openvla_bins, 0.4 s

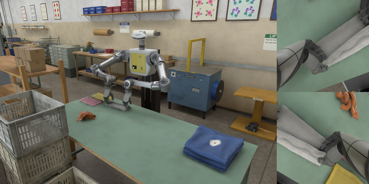R -279 94 2040, 32 65 69, -48 74 -47, 31, tips 15 27 134, 24 74 135, 6 74 135, -11 73 131. L -93 130 1936, 31 65 69, 49 -73 48, 31, tips 15 -27 134, 25 -75 136, 7 -74 136, -11 -74 131. Base. Camera 1600, -1 -94 -33

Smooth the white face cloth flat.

133 122 132 123 127 133 73 128 128 128 128 127 128 128 128 128 128 128 128 133 121 132 123 127 131 77 128 128 128 128 128 128 128 128 128 128 128 128 128 128 128
